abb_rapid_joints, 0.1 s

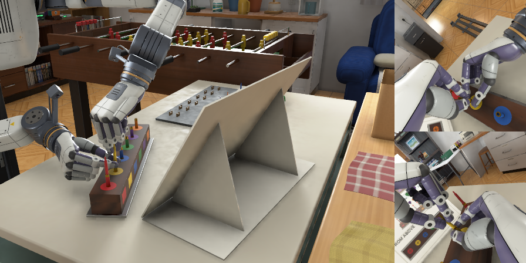R joints -3 0 -44 106 -64 -51 141, 511 35 72, 77 57 -27, 60 -80 0, 0, tips 16 37 124, 17 55 126, 7 45 63, -11 43 56, -22 42 51. L joints 91 33 -107 93 117 -45 -48, 514 39 109, 0 0 -100, 6 100 0, 0, tips 16 -38 124, 16 -53 126, 6 -45 66, -10 -42 59, -21 -41 53. Torso joints 657. Base. Camera 1098 -397 448, -58 71 -40, 78 63 0
T_ROB_R: MoveAbsJ [-3.4,0.0,-43.6,105.9,-63.6,-51.2,141.1], vmax, fine, tool0;
T_ROB_R: g_MoveTo 0.0;
T_ROB_R: Set_thumb [16.0,37.0,124.4];
T_ROB_R: Set_index [16.8,54.8,125.6];
T_ROB_R: Set_middle [6.7,45.2,62.5];
T_ROB_R: Set_ring [-10.6,42.8,56.1];
T_ROB_R: Set_little [-21.9,41.7,50.7];
T_ROB_L: MoveAbsJ [90.6,33.5,-106.7,93.4,117.2,-45.2,-48.1], vmax, fine, tool0;
T_ROB_L: g_MoveTo 0.0;
T_ROB_L: Set_thumb [15.8,-37.7,124.2];
T_ROB_L: Set_index [16.3,-53.3,126.1];
T_ROB_L: Set_middle [6.1,-44.6,65.9];
T_ROB_L: Set_ring [-10.1,-41.7,58.7];
T_ROB_L: Set_little [-21.3,-40.5,53.0];
Set_torso [656.6];
Set_base [0.0,0.0,0.0];

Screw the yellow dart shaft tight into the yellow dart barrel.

T_ROB_R: MoveAbsJ [-3.4,0.0,-43.6,106.1,-63.4,-51.2,141.0], vmax, fine, tool0;
T_ROB_R: Set_thumb [16.9,48.4,120.9];
T_ROB_R: Set_index [18.7,43.4,121.3];
T_ROB_R: Set_ring [-10.8,43.0,55.8];
T_ROB_R: Set_little [-21.3,40.8,51.3];
T_ROB_L: MoveAbsJ [86.6,27.5,-100.8,81.8,125.2,-64.0,-75.9], vmax, fine, tool0;
T_ROB_L: Set_thumb [15.8,-47.7,121.2];
T_ROB_L: Set_index [18.2,-43.2,122.7];
T_ROB_L: Set_middle [6.1,-44.6,64.4];
T_ROB_L: Set_ring [-10.1,-42.7,57.2];
T_ROB_L: Set_little [-21.3,-41.5,52.0];
Set_torso [655.8];
